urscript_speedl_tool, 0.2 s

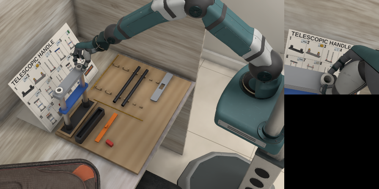R -249 1153 1053, -29 91 -30, -72 0 70, 15, tips 15 26 124, 15 68 125, 6 45 62. Base. Camera 1456, 0 79 62, 100 -1 0

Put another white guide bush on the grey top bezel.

speedl(in_tool([0.000, 0.000, 0.000, 0.00, 0.00, 0.00]), a=5)
rq_move(188)
set_thumb([-0.001, -0.029, 0.000])
set_index([-0.001, 0.029, 0.000])
set_middle([0.000, -0.008, 0.032])
set_base([0.000, 0.000, 0.00])
